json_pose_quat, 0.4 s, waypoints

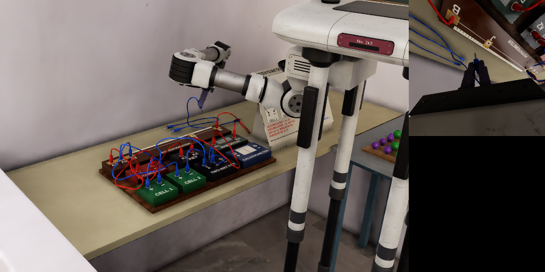R 717 -134 975, 26 17 -95, -59 81 -1, 11. Base. Camera -393 1315 1676, 54 -72 -42, -79 -61 3
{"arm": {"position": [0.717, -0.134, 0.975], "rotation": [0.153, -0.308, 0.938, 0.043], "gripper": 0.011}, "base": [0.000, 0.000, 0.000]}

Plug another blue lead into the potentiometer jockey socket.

{"arm": {"position": [0.705, -0.087, 0.915], "rotation": [0.321, -0.204, 0.922, 0.067], "gripper": 0.000}}
